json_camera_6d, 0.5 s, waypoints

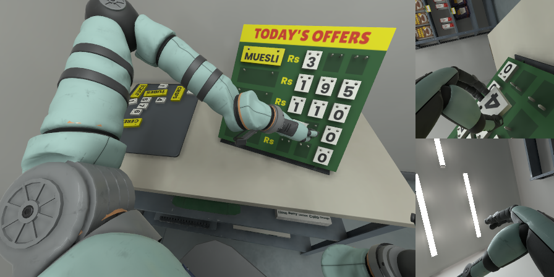R 238 84 117, -34 -85 -39, 68 6 -73, 81, tips 13 -10 103, 18 89 104, 3 90 105. L 244 -23 444, 56 -11 82, -78 -42 47, 33, tips 13 -16 104, 17 -61 105, 3 -61 105. Base. Head 39 42. Camera 482, -10 -65 -75
{"right": {"position": [0.238, 0.084, 0.117], "rotation": [-0.644, 0.518, -0.563, 0.685, 0.063, -0.726], "gripper": 0.081, "thumb": [0.013, -0.010, 0.103], "index": [0.018, 0.089, 0.104], "middle": [0.003, 0.090, 0.105]}, "left": {"position": [0.244, -0.023, 0.444], "rotation": [-0.290, 0.902, 0.320, -0.777, -0.417, 0.472], "gripper": 0.033, "thumb": [0.013, -0.016, 0.104], "index": [0.017, -0.061, 0.105], "middle": [0.003, -0.061, 0.105]}, "base": [0.000, 0.000, 0.000], "head": [0.680, 0.733]}

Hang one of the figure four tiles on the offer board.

{"right": {"position": [0.238, 0.084, 0.117], "rotation": [-0.644, 0.519, -0.562, 0.684, 0.061, -0.727], "gripper": 0.081, "thumb": [0.013, -0.010, 0.103], "index": [0.018, 0.089, 0.104], "middle": [0.003, 0.090, 0.105]}, "left": {"position": [0.291, -0.021, 0.452], "rotation": [-0.209, 0.952, 0.222, -0.892, -0.278, 0.357], "gripper": 0.018, "thumb": [0.014, -0.035, 0.100], "index": [0.017, -0.048, 0.102], "middle": [0.003, -0.054, 0.103]}, "base": [0.000, 0.000, 0.000], "head": [0.679, 0.733]}
